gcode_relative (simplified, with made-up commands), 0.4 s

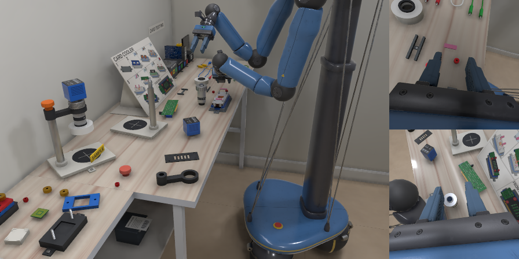R 490 -90 257, 30 70 -65, 92 -39 0, 40. L 365 -183 78, -8 -76 -64, -99 11 0, 46. Base. Camera 387 1491 646, 7 -89 -45, -100 -7 -2

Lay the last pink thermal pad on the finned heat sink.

T2 G91 G1 X1.9 Y-51.6 Z-19.8 A0.2 B-0.1 C-2.1 S45.5
